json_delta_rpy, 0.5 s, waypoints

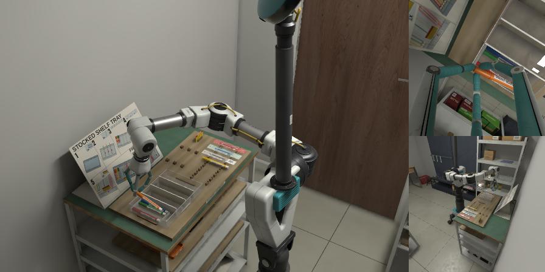R 576 168 122, 24 3 -97, -96 -13 -24, 11, tips 0 -11 199, 11 5 199, -11 6 199. Base. Camera -610 1147 1491, 52 -62 -59, -77 -64 0

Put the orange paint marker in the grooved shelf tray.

{"arm": {"position": {"x": 1.0, "y": -0.3, "z": -10.7}, "rotation": {"roll": 0.4, "pitch": -0.2, "yaw": -0.5}, "grip": 0.00, "thumb": {"thumb_x": 0.0, "thumb_y": 5.0, "thumb_z": -1.6}, "index": {"index_x": -8.5, "index_y": -3.4, "index_z": -3.0}, "middle": {"middle_x": 8.9, "middle_y": -3.4, "middle_z": -3.3}}, "base": {"forward": -0.1, "left": -0.1, "turn_left": 0.0}}
